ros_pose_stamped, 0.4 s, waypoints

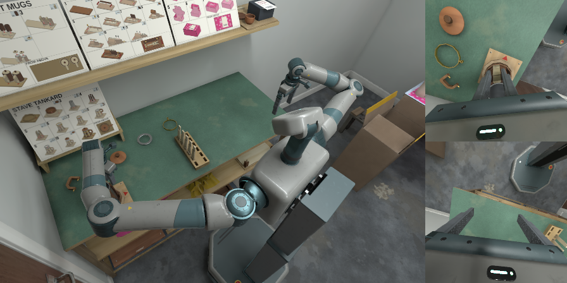R 336 -448 296, 0 0 -100, 0 100 0, 128. L 652 480 144, 0 0 -100, -94 -35 0, 30. Base. Camera -87 575 1226, 42 -46 -78, -69 -72 6
right_pose: {position: {x: 0.3363, y: -0.4476, z: 0.2962}, orientation: {x: 0.000, y: -1.000, z: 0.000, w: 0.001}}
right_gripper: {position: 0.1280}
left_pose: {position: {x: 0.6521, y: 0.4802, z: 0.1440}, orientation: {x: 0.822, y: -0.570, z: 0.000, w: 0.001}}
left_gripper: {position: 0.0295}
base: {forward: 0.0000, left: 0.0000, turn_left: 0.000}

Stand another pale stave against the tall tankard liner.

right_pose: {position: {x: 0.3364, y: -0.4477, z: 0.2961}, orientation: {x: 0.001, y: -1.000, z: 0.000, w: 0.000}}
left_pose: {position: {x: 0.6525, y: 0.4795, z: 0.1491}, orientation: {x: 0.820, y: -0.572, z: -0.001, w: -0.004}}
left_gripper: {position: 0.0291}
base: {forward: 0.0000, left: -0.0002, turn_left: 0.001}
